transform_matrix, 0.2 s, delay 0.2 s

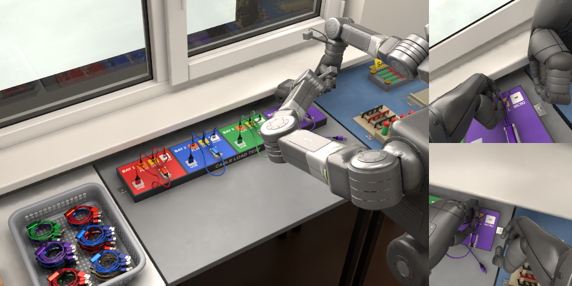R 602 -156 73, -66 42 -62, 63 -13 -76, 9, tips 18 30 106, 17 64 108, 6 43 74, -10 40 66, -21 39 59. L 652 -78 39, 10 -23 -97, -99 -4 -9, 0, tips 16 -37 107, 19 -53 108, 6 -45 64, -10 -43 56, -22 -42 51. Base. Camera -462 888 1160, 64 -38 -67, -51 -86 0
right matrix: 0.403 0.635 -0.660 0.602 0.898 -0.134 0.420 -0.156 0.178 -0.761 -0.623 0.073; gripper: 0.009; thumb: 0.018 0.030 0.106; index: 0.017 0.064 0.108; middle: 0.006 0.043 0.074; ring: -0.010 0.040 0.066; little: -0.021 0.039 0.059
left matrix: 0.016 -0.995 0.101 0.652 -0.973 -0.039 -0.229 -0.078 0.232 -0.095 -0.968 0.039; gripper: 0.000; thumb: 0.016 -0.037 0.107; index: 0.019 -0.053 0.108; middle: 0.006 -0.045 0.064; ring: -0.010 -0.043 0.056; little: -0.022 -0.042 0.051
base: 0.000 0.000 0.000

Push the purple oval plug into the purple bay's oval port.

right matrix: 0.403 0.635 -0.659 0.602 0.898 -0.134 0.420 -0.156 0.178 -0.761 -0.624 0.073; index: 0.017 0.064 0.107
left matrix: 0.015 -0.995 0.101 0.651 -0.972 -0.038 -0.231 -0.080 0.233 -0.095 -0.968 0.037; thumb: 0.018 -0.042 0.104; index: 0.020 -0.049 0.106; ring: -0.010 -0.043 0.057; little: -0.021 -0.042 0.051
